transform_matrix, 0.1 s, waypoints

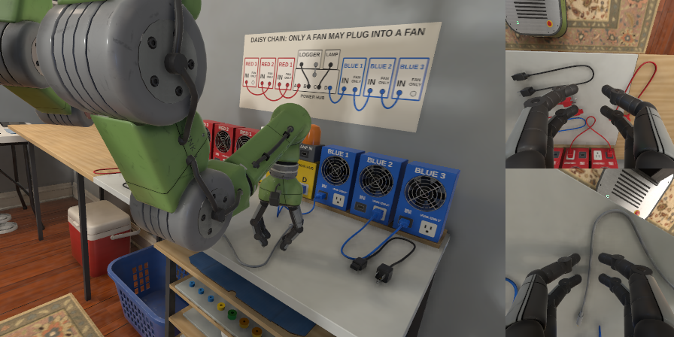R 415 -134 30, 0 0 -100, -46 89 0, 26, tips 19 -21 147, 18 21 146, -18 21 147, -18 -21 146. L 369 454 156, 9 0 -100, 0 100 0, 34, tips 18 25 147, 18 -25 147, -18 -25 147, -18 25 147. Base. Camera -83 -460 344, 75 62 -26, 65 -75 9
right matrix: -0.889 -0.458 0.003 0.415 -0.458 0.889 -0.003 -0.134 -0.002 -0.005 -1.000 0.030; gripper: 0.026; thumb: 0.019 -0.021 0.147; index: 0.018 0.021 0.146; middle: -0.018 0.021 0.147; ring: -0.018 -0.021 0.146
left matrix: -0.996 -0.001 0.086 0.369 -0.001 1.000 0.005 0.454 -0.086 0.005 -0.996 0.156; gripper: 0.034; thumb: 0.018 0.025 0.147; index: 0.018 -0.025 0.147; middle: -0.018 -0.025 0.147; ring: -0.018 0.025 0.147
base: 0.000 0.000 0.000

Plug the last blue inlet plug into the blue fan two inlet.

right matrix: -0.922 -0.387 0.002 0.442 -0.387 0.922 -0.004 -0.124 0.000 -0.005 -1.000 0.031; gripper: 0.025; thumb: 0.019 -0.020 0.147
left matrix: -0.996 -0.001 0.085 0.370 -0.001 1.000 0.005 0.454 -0.085 0.005 -0.996 0.155; gripper: 0.035; middle: -0.018 -0.026 0.147; ring: -0.018 0.026 0.147
